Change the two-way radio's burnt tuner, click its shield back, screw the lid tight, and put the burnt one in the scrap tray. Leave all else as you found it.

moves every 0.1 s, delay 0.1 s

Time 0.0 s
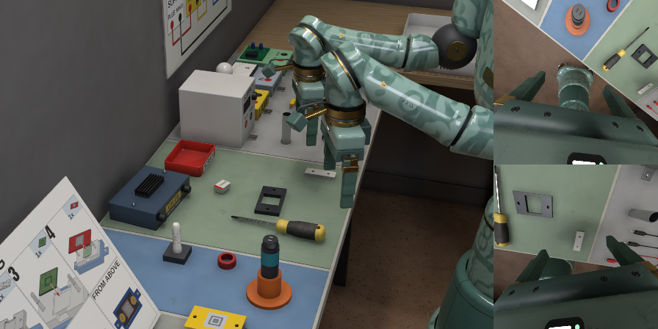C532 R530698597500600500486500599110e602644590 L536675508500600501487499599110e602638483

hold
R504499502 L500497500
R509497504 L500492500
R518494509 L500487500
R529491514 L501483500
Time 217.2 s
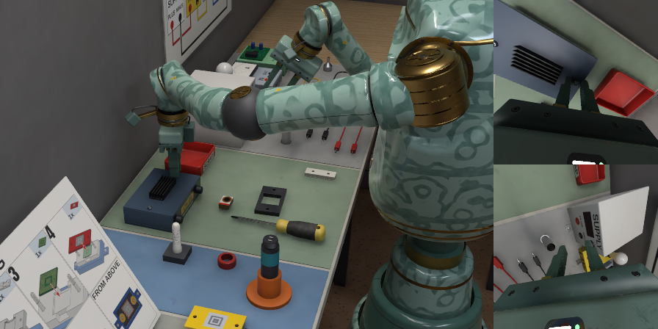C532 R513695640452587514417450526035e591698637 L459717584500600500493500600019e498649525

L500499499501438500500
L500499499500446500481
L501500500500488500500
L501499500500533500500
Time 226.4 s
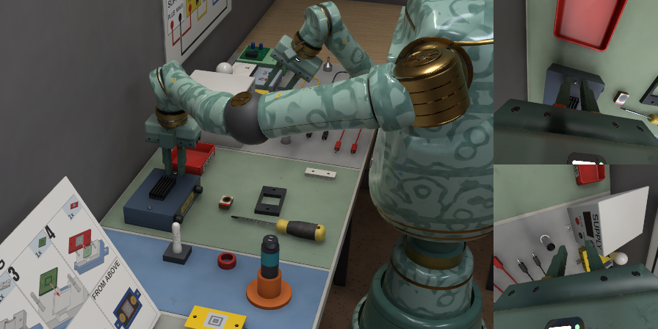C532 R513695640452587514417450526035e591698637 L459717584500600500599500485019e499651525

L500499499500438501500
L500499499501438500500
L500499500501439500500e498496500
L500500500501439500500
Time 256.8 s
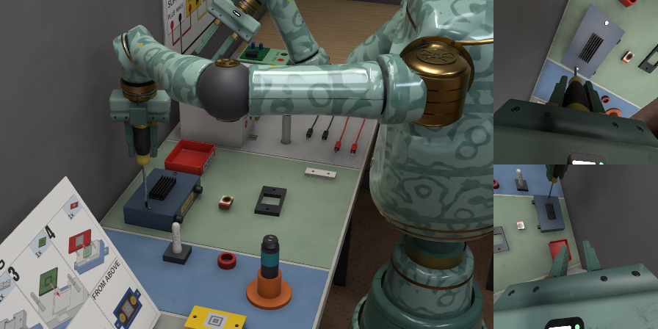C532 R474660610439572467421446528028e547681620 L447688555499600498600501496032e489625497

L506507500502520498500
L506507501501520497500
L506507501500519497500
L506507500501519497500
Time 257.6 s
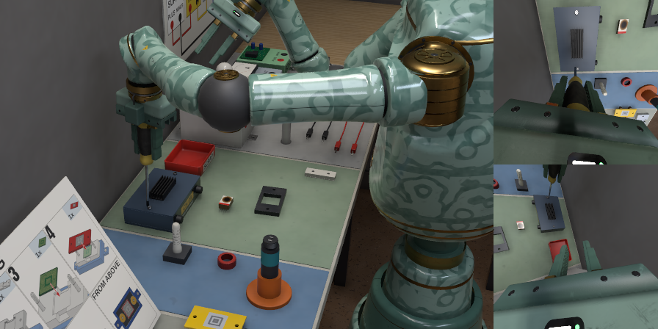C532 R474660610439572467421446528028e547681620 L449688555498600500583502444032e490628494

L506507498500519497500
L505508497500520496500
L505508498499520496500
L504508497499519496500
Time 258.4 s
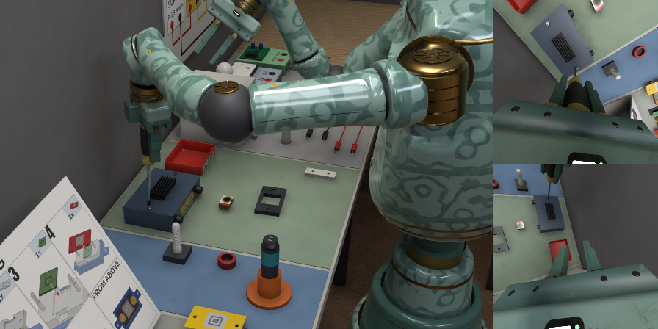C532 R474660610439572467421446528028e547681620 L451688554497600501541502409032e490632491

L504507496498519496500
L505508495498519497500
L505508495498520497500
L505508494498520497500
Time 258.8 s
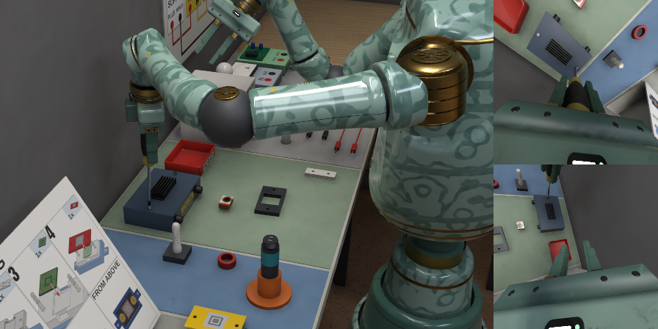C532 R474660610439572467421446528028e547681620 L451688553497600502514502401032e490633490

L503508495497519496500
L503508495497519496500
L503508494497519496500
L503508493498519497500
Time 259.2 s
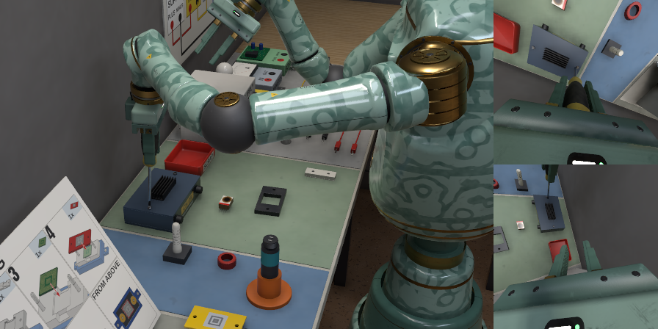C532 R474660610439572467421446528028e547681620 L451688552498600502486502401032e491635489

L503508494497519497500
L503508495496519497500
L502508494496520497500
L501509493497520497500
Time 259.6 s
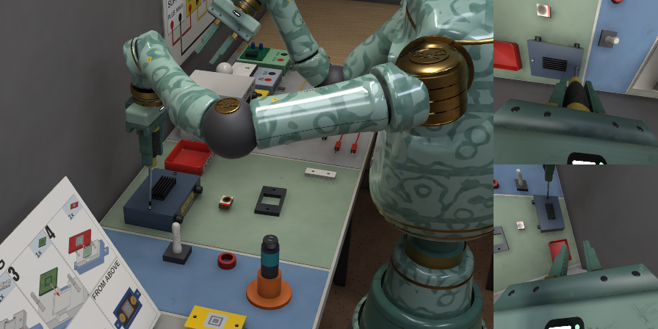C532 R474660610439572467421446528028e547681620 L452688551498600503460501409032e491637488

L500508492497519497500
L501508493496519498500
L500508493496519498500
L500509492496519498500
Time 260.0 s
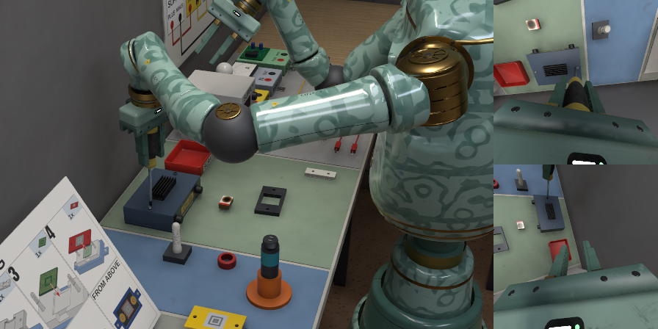C532 R474660610439572467421446528028e547681620 L451688551499600504436502423032e491638487

L499508493495519498500
L500508493495519499500
L499509493495519499500
L499508493495520499500
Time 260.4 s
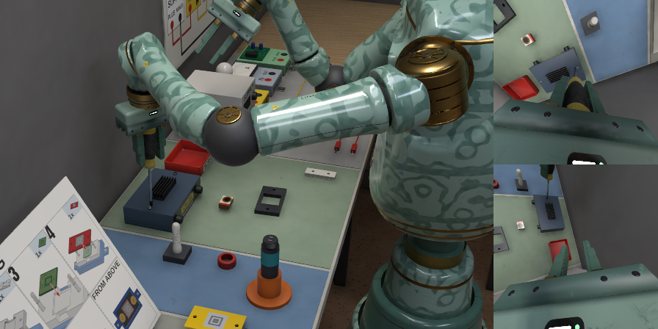C532 R474660610439572467421446528028e547681620 L451688550500600504417502444032e492640488

L498508493495520499500
L498508493495519499500
L498509493495519500500
L498508493495519500500
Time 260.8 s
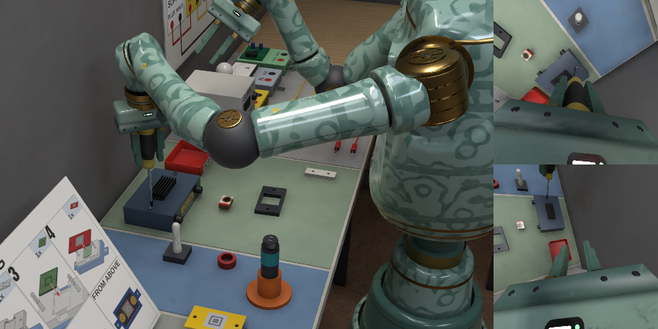C532 R474660610439572467421446528028e547681620 L450688549500600504405502469032e492641488

L497508493495519500500
L498508493495515500500
hold
L499508493495502500500
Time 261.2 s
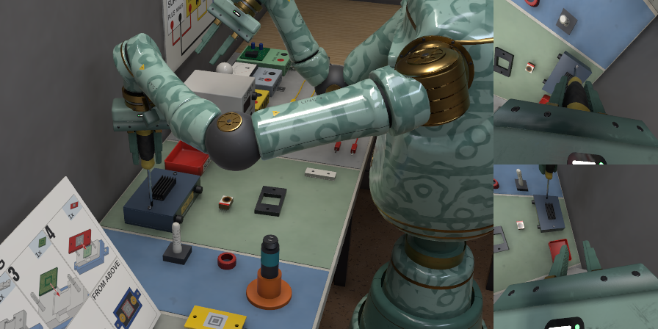C532 R474660610439572467421446528028e547681620 L449688549501600504400501494032e492643489

hold
hold
L499507494
L499505495
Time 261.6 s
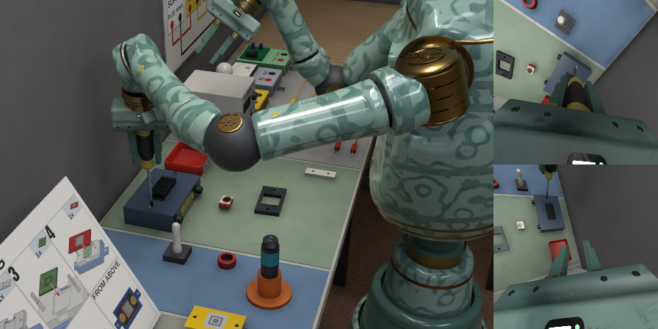C532 R474660610439572467421446528028e547681620 L449688549501600505400501496032e492643488

L499502496
L500498496495499501500
L500494497495494501500
L500491497496487501500
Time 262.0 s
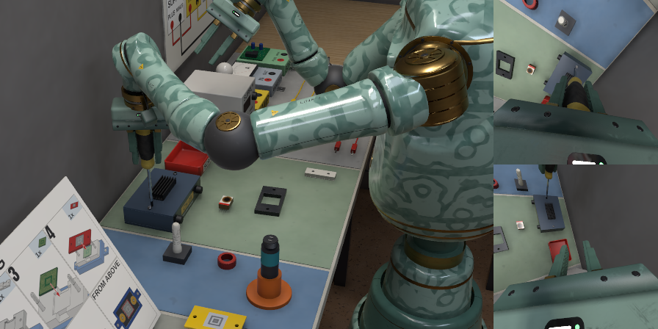C532 R473660610439572467421446528028e547681620 L449688549502600503400502495032e492642489

L498492501497475501500
L500495504499465501500
L500497505499456501500
L500498503500450501500
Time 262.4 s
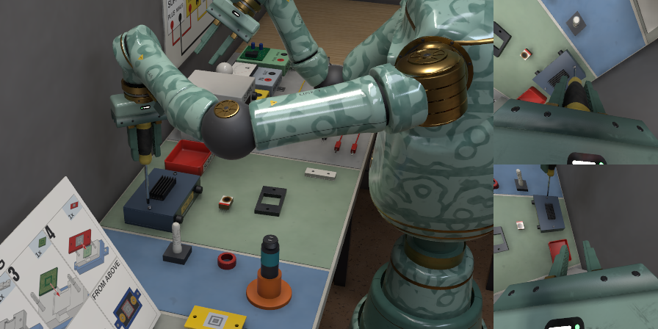C532 R473660610439572467421446528028e547681620 L449685549500600499410500456032e491638490

L499499502500448500500
L499499502500447500500
L499500504499447501500
L500499504499447502500
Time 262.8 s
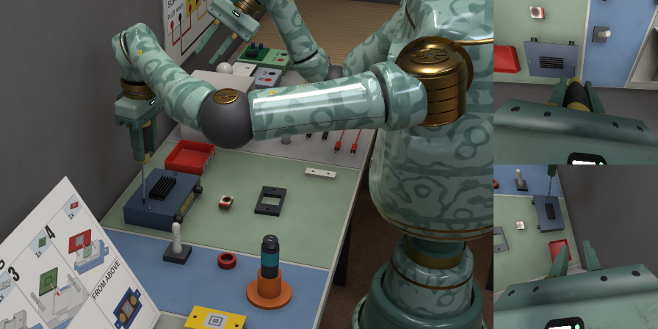C532 R473660610439572467421446528028e547681620 L448685550501600499465499406032e490634492

L501499503500447502500
L499499503500447501500
L499500503500447501500e498487506
L499499504499447501500
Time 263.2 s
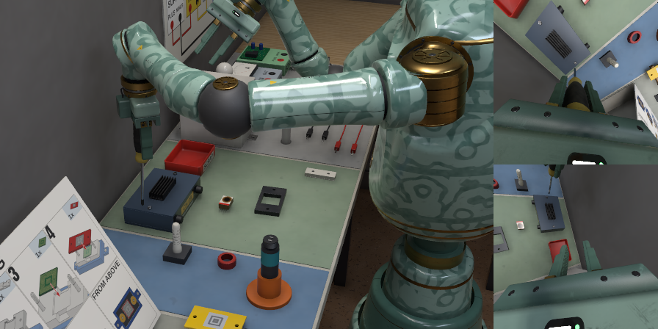C532 R474660610439572467421446528028e547681620 L448685552500600498540498408032e490630493

L500499504499447502500
L500499502500447502500
L500499503500447502500
L499499503500446502500
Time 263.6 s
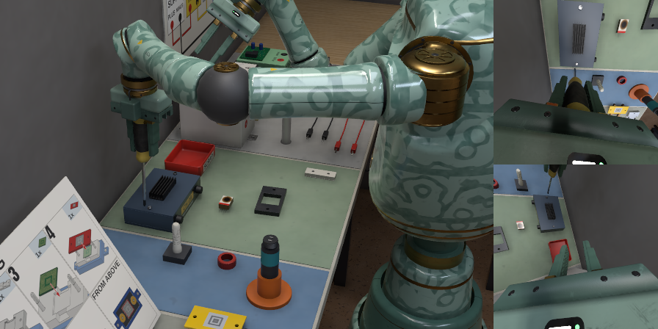C532 R474660610439572467421446528028e547681620 L448685553500600497589499454032e489625495

L499499504499447502500
L500499503500448502500e500487506
L499499502500452502500
L500499502500459502500
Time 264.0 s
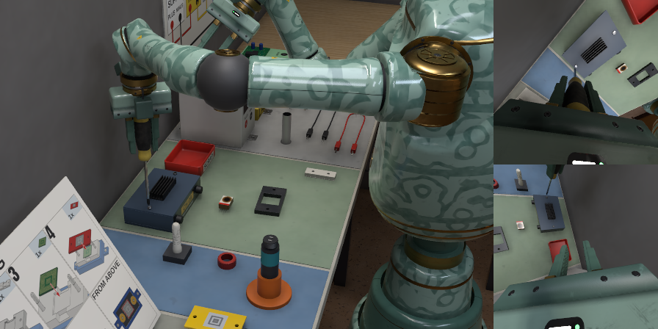C532 R474660610439572467421446528028e547681620 L447685554500600496596501528032e489621498

L500499503499471501500
L501499501500481501500
L501499501500491501500
L500499500500497500500
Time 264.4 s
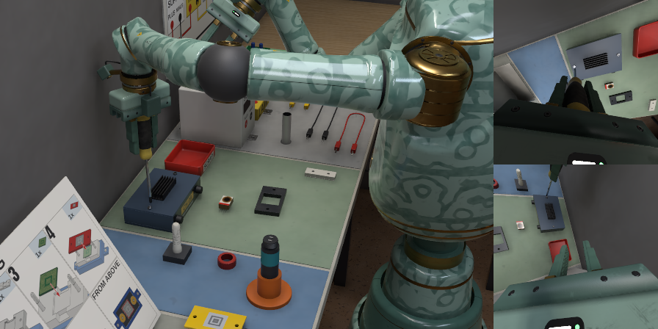C532 R474660610439572467421446528028e547681620 L447685555500600495572503569032e489618500

hold
hold
hold
L501500499
hold
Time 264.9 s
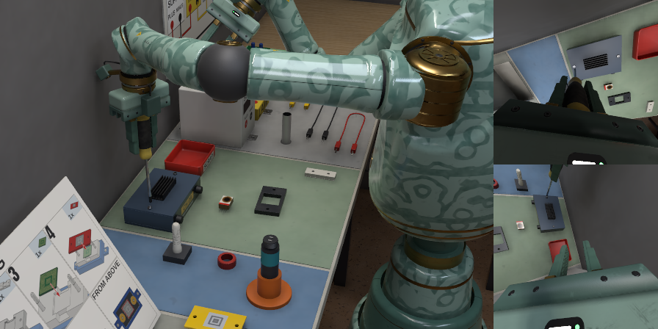C532 R474660610439572467421446528028e547681620 L447685555500600495571503570032e489618500

hold
hold
L499499498502500500500
L498500495504500500500
L498503496
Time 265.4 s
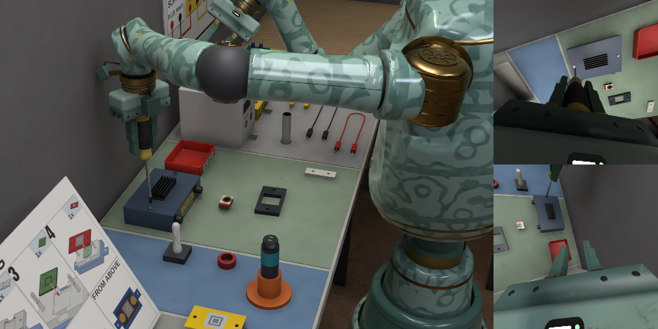C532 R474660610439572467421446528028e547681620 L447685555500600496572503570032e489619499

L499505498502500500500
L500505500
L501503500
L501502500
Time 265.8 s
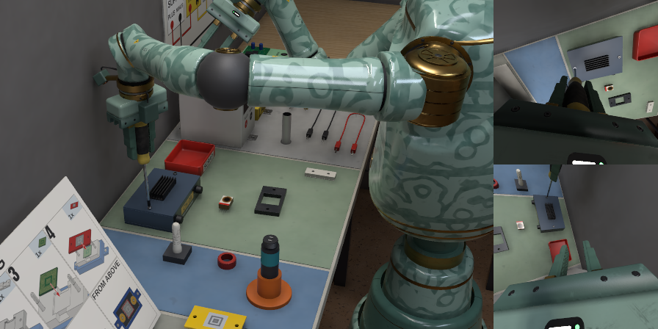C532 R474660610439572467421446528028e547681620 L446687554500600500572500570032e489620497

hold
L500500500
hold
L501500499501500501500
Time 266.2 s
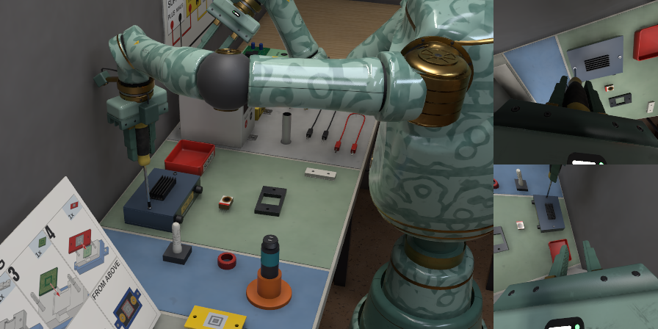C532 R474660610439572467421446528028e547681620 L446688554501600499572500570032e489620497

hold
hold
L500500500
L500500500500501500500
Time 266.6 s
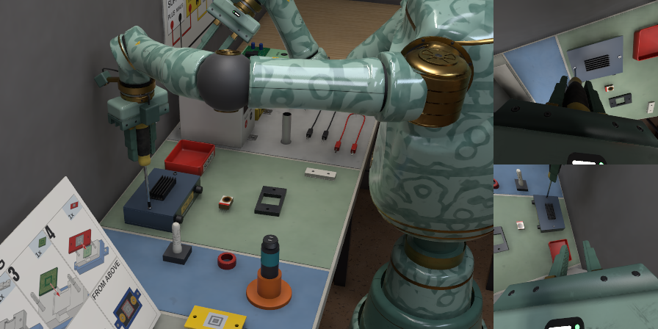C532 R474660610439572467421446528028e547681620 L446688554500600500572500570032e489620496

L501502501500508500500
L501504502500515500500
L502505502500518500500
L502506501501519500500
